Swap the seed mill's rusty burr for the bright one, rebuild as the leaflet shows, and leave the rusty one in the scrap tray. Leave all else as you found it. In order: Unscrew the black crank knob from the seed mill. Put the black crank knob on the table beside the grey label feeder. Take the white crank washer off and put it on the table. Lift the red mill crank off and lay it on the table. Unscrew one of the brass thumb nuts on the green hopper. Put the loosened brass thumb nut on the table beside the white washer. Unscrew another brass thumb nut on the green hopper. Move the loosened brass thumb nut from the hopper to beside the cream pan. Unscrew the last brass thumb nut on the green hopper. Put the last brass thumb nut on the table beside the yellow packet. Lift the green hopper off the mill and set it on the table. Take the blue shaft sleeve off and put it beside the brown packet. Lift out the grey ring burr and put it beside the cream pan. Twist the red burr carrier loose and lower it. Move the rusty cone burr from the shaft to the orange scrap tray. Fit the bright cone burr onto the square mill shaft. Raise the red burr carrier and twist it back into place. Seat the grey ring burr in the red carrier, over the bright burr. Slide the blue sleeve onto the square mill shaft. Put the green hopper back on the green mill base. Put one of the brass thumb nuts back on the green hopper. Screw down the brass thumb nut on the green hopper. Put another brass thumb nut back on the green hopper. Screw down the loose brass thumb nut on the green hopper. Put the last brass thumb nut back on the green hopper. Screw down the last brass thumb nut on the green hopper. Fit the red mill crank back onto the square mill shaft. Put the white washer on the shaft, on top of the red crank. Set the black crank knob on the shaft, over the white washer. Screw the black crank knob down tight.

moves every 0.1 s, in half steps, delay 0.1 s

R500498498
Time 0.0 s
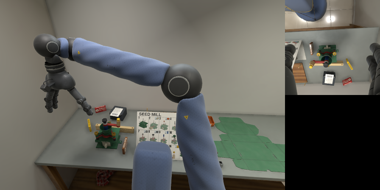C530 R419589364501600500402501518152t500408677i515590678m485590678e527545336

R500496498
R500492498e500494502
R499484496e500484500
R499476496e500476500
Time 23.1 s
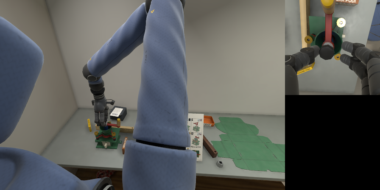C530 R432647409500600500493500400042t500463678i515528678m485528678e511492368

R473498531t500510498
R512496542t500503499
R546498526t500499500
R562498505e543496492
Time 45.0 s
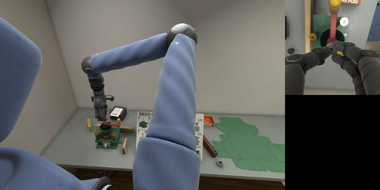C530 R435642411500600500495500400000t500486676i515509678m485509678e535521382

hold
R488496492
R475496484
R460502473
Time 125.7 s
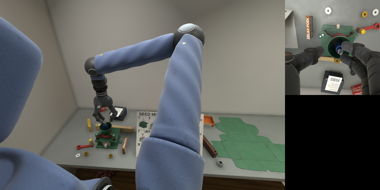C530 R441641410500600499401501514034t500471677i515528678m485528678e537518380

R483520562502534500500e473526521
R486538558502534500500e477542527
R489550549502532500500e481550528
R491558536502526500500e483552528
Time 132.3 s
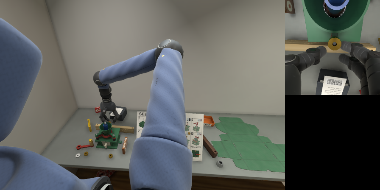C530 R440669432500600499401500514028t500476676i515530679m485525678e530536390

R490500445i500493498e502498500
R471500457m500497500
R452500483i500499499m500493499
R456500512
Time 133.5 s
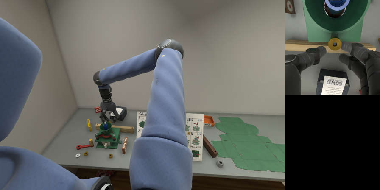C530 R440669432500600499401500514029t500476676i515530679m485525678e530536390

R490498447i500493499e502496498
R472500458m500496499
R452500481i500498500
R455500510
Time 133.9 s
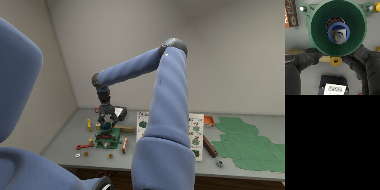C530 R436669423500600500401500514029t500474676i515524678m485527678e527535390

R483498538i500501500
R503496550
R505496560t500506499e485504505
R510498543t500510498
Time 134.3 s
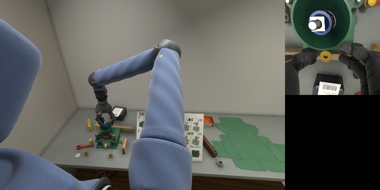C530 R434669431500600499401501514036t500466678i515525678m485525678e523536392

R532498508t500510498
R541496480t500504499
R525494461t500499500
R507496464
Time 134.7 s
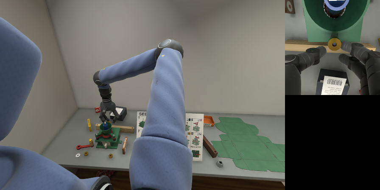C530 R440669432500600499401500514029t500476676i515530679m485525678e530536390

R501500482i500493499
Ri500493499m500499500
Ri500493499
Rm500497500
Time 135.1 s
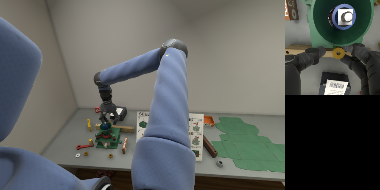C530 R440669428500600499401500514031t500474676i515528679m485527678e531535390

R498500490i500493498
R492500469i500493498m500496499e494496499
R480500457i500494498m500494499
R460500473i500501500m500491498
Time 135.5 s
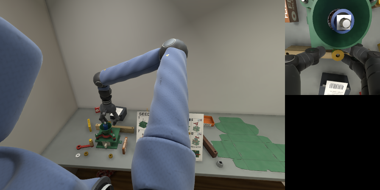C530 R439669425500600499401500514030t500474676i515522677m485531679e530534389

R451498501i500503501m500491498
R471498530i500504501m500498499
R499498547m500502500
R505498556t500503500e487504505
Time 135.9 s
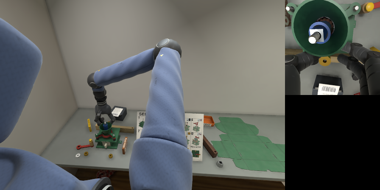C530 R433669426501600499401501514033t500468677i515524678m485522677e524536391

R506498552t500509499
R524498522t500510498
R542496488t500507498
R532494465t500501499
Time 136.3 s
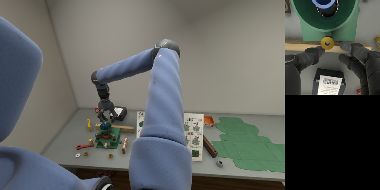C530 R437669434500600499401501514027t500475677i515525678m485524678e528536390

R508496454t500498501
R492500447t500498501i500493499e502498498
R479500451i500493498
R458500471i500498499
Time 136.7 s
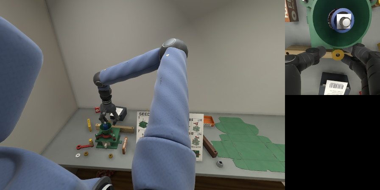C530 R439668425500600500401500514032t500474677i515526678m485531679e530534389

R452498503m500494499
R473500531i500501500m500498500
R499498547e485506505
R505496556m500501500e484500503
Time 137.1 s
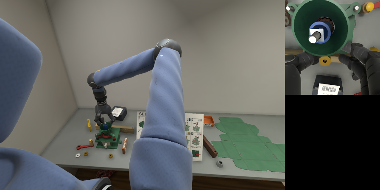C530 R433669426501600498401501514034t500468678i515525678m485524678e524536391

R506496552t500508498e491506504
R524498522t500510497e520504498
R542498488e543498492
R532494465t500501499
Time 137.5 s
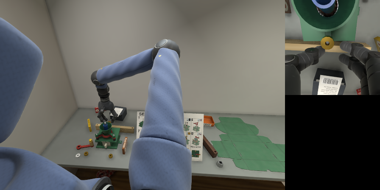C530 R437669434500600499401501514028t500475676i515525678m485525678e527535390

R508496454t500498500i500499500
R492500447t500498501
R479500451i500493499m500499500
R458500471i500498500m500494499e467504508
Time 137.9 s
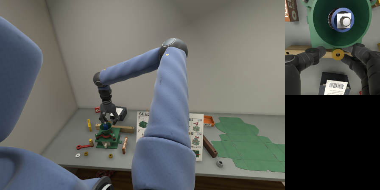C530 R439668425500600500401500514032t500474676i515526678m485531679e530535390

R450498503m500493499e451504511
R473498530m500498500
R499498547
R507496558m500501500
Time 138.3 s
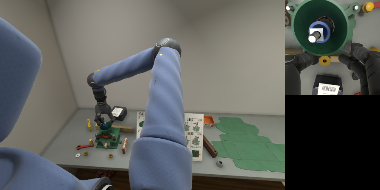C530 R433669426501600499401501514033t500468678i515525678m485524678e524535391

R506498554t500509498
R524500520t500510498e516500497
R542498486e539492489
R532494465t500501500
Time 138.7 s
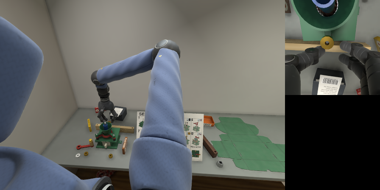C530 R437669434501600499401501514027t500475676i515525678m485525678e527535390

R510496453t500499500
R492498447t500498500
R477500451i500493498
R458502473i500498499m500493499
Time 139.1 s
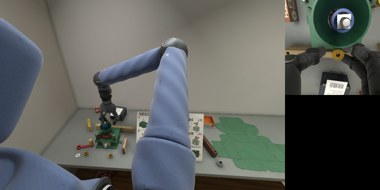C530 R439668424500600500401500514031t500474676i515526678m485531679e530534389

R448500495m500494499e454506513
R464498503i500501500m500498500
hold
Rt500503500m500501500
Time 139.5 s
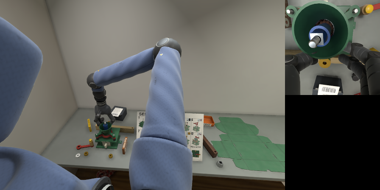C530 R432668423500600499401501513031t500471677i515525678m485524678e524535391

Rt500504500
R496498503
R502498524t500505499
R506498544
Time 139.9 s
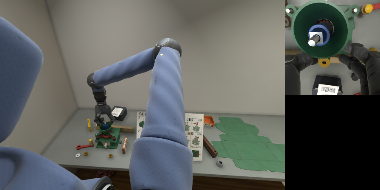C530 R432668424500600499401500513030t500472677i515525678m485525678e524535391

R505496558t500505498
R504498554t500511497
R524498522t500513497e515496495
R542496488t500509498
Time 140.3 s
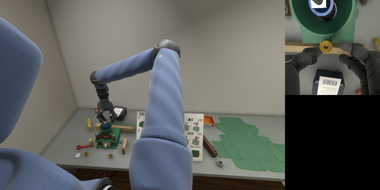C530 R435669434500600498401500514029t500474676i515525678m485525678e524536391

R532494465t500501500
R508496454t500496501
R492500447i500494499
R479500453i500493499
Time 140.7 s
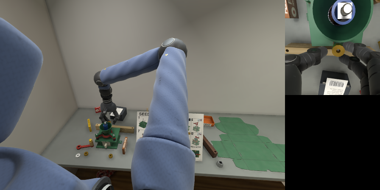C530 R440668427500600500401500514030t500476676i515528678m485529679e530534389

R458500473i500498500m500493499e465502509
R450498503m500493499
R473498529m500498499
R499498547
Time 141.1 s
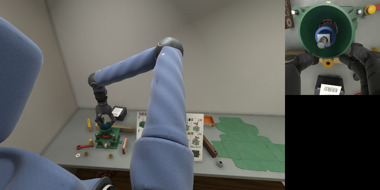C530 R432668424500600499401501513029t500472677i515524678m485524678e524535391

R505496558m500501500
R506498554t500509498
R526500519t500510498e516500497
R542498488t500507498e539490489
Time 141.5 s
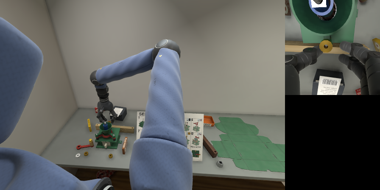C530 R435668435500600498401500514030t500472677i515524678m485525678e524536391

R532494465t500501500
R510496453t500499500
R492498447
R477500451t500498500i500493498
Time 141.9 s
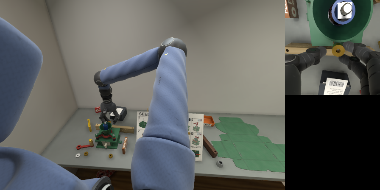C530 R440668427500600500401500514031t500475676i515528679m485529679e530534389

R458502473i500498500m500494499
R450498503m500495499
R473498530e467504508
R501498547t500501500m500499500
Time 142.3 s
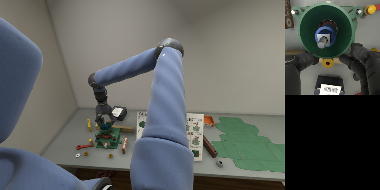C530 R432668424500600499401500513030t500472676i515525678m485525678e524535391

R505496556t500503500
R505498550t500509499m500501500
R526500518t500510498
R542498488e541494490
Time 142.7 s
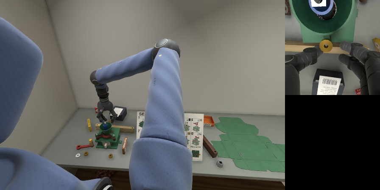C530 R435668435500600499401500513030t500472677i515525678m485525678e525536391

R532494465t500501500
R508494454t500498500
R492500449i500494498
R484500460i500494498m500498500
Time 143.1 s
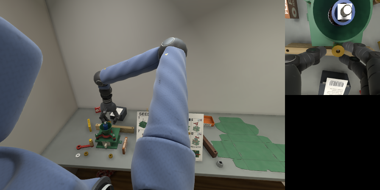C530 R440668427500600500401500513031t500475676i515527679m485530679e530534389

R484496501i500498499m500493499
R486492533m500493499
R490494524i500501500
R495496505m500499499
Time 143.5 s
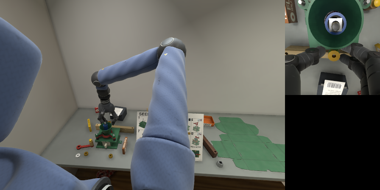C530 R437667428500600499401500513028t500474676i515524678m485525678e528534390

Rm500501500e494496499
hold
R498498498
hold
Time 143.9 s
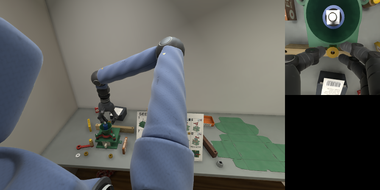C530 R437667428500600499401500513029t500474676i515525678m485525678e527533390

hold
R498500500
hold
hold
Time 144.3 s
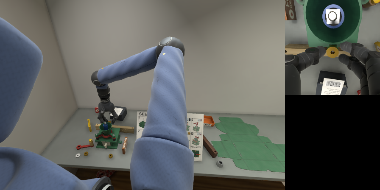C530 R437667429500600499401500513029t500474676i515525678m485525678e527534390

Rt500501500i500499500m500498500
Rt500504500i500495500m500495500
hold
Rt500504500i500495500m500495500
Rt500504500i500495500m500495500
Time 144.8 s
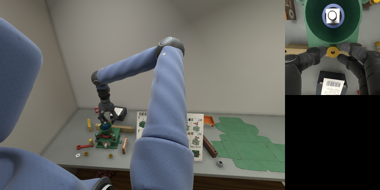C530 R437667429500600499401500513021t500477676i515521678m485520678e527534390

Rt500499500i500495500m500495500
Ri500495500m500495500
Rt500501500i500499500m500499500
Rt500507498i500498499m500498499
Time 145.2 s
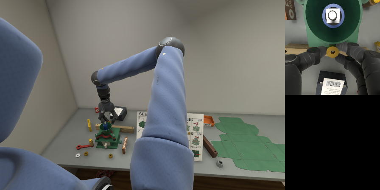C530 R437667429500600499401500513018t500476677i515517678m485516678e527534390

Rt500512497i500496498m500495498
Rt500513496i500492497m500492497
R496498499500492500500m500492497
R496496499500482500500t500511496i500491497m500492497
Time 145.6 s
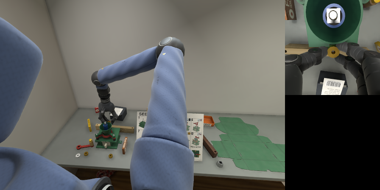C530 R437667429500600499401500511014t500480676i515517678m485515678e527533390

R495496497500478500500
R495494497500478500500
R496492499500482500500
R495490497500488500500
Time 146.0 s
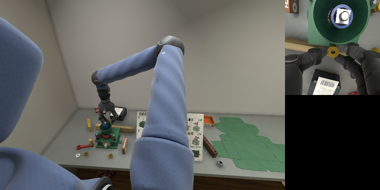C530 R437667429500600499400500496014t500479677i515517678m485514678e526532389

R495488497500492500500
R495484497
R495480497t500510496i500493497m500495498
R498478498t500511496i500492497m500494498
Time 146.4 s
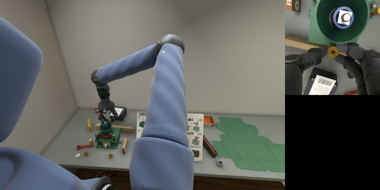C530 R437664429500600499400500493014t500479676i515517678m485515678e526530389

R498472500
R498466498m500493497e497480493
R498468498
R498474498t500511496i500491497m500492497
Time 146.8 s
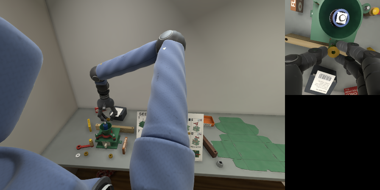C530 R437658429500600499400500493014t500480676i515517678m485515678e526526387

R500484498
hold
hold
R485496497
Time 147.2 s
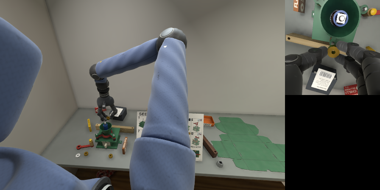C530 R437656429500600499400500493014t500480676i515517678m485515678e527525386

R472494493
R455496490500502498500
R441500487500504500500
R426514483502504500500e440516515
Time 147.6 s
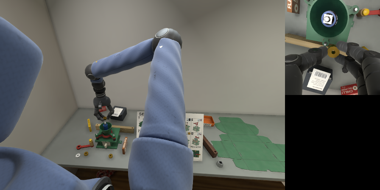C530 R428656427500600499400500494014t500480676i515517678m485515678e520526388

R419530483502504500500e428526520
R420548485500504500500e429544524
R428564487500504500500e435554524
R436578486500504500500e442564525
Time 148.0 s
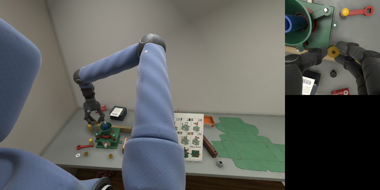C530 R411667424501600499400501497014t500480676i515517678m485515678e504534393

R445580488500504502500e447564522
R453578489502504502500
R460568491
R470554493502502502500
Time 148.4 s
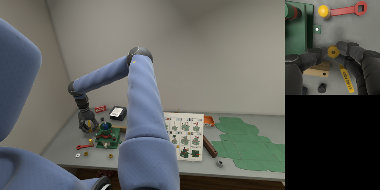C530 R400684422501600499400501500014t500480676i515517678m485515678e493547397

R481544495
R491534494500502500500
R495526495
R496518499
